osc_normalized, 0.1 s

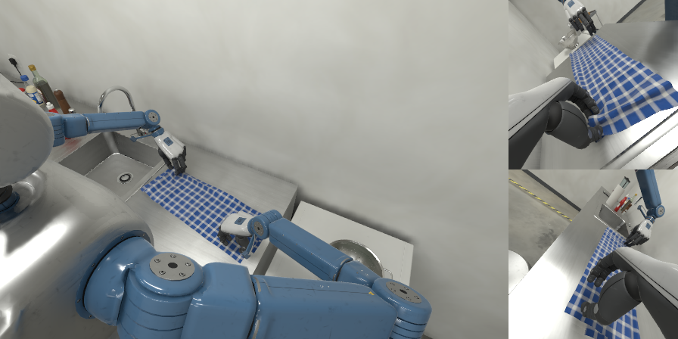R 482 -140 118, 1 2 -100, 15 99 2, 48, tips 21 32 176, 34 101 178, 9 102 177, -14 57 94, -30 55 85. L 732 359 82, 0 -1 -100, 12 99 -1, 28, tips 22 -48 176, 33 -97 177, 9 -97 177, -14 -58 92, -31 -56 83. Camera -10 -437 1149, 63 29 -72, 45 -89 3

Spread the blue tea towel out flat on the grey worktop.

[-0.002, 0.003, -0.042, 0.000, 0.000, 0.000, 0.29, 0.000, 0.000, 0.000, 0.000, 0.000, 0.000, 0.000, 0.000, 0.000, 0.000, 0.000, 0.000, 0.000, 0.000, 0.000, 0.000, 0.000, 0.000, 0.000, 0.000, 0.000, 0.56, 0.000, 0.000, 0.000, 0.000, 0.000, 0.000, 0.000, 0.000, 0.000, 0.000, 0.000, 0.000, 0.000, 0.000, 0.000]
